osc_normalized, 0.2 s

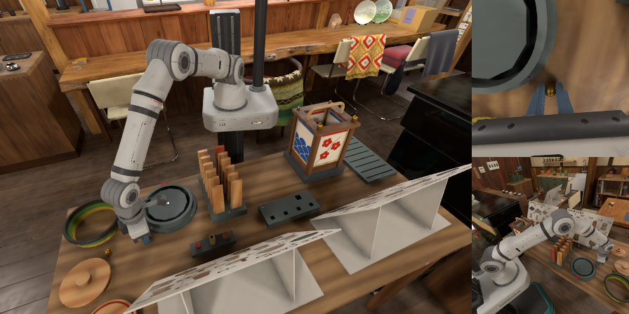R 647 -307 18, 1 0 -100, 90 45 1, 17. Base. Camera 1044 -35 693, -74 4 -67, 7 100 -2

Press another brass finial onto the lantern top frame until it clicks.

[0.001, 0.000, 0.051, 0.000, 0.000, 0.000, 1.00, 0.000, 0.000, 0.000]
